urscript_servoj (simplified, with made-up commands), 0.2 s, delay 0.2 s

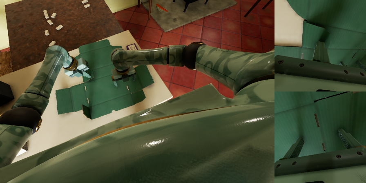R joints 52 19 -81 82 79 -94 93, 424 -76 15, 1 0 -100, -3 -100 0, 100. L joints 46 10 -40 54 75 -94 49, 533 111 29, -1 -28 -96, -4 -96 28, 0. Torso joints 396. Base. Camera 98 -22 628, 36 -14 -92, -38 -93 0
right: servoj([0.9127, 0.3287, -1.4109, 1.4225, 1.3828, -1.6476, 1.6316])
right: rq_move(24)
left: servoj([0.8037, 0.1682, -0.7057, 0.9493, 1.3126, -1.6490, 0.8597])
left: rq_move(255)
set_torso([0.396])
set_base([0.000, 0.000, 0.0000])

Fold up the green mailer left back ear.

right: servoj([0.8924, 0.3200, -1.4156, 1.3839, 1.3583, -1.6092, 1.5942])
left: servoj([0.8151, 0.2329, -0.6874, 1.1075, 1.3941, -1.8219, 0.9985])
set_torso([0.395])
set_base([0.000, 0.000, -0.0003])
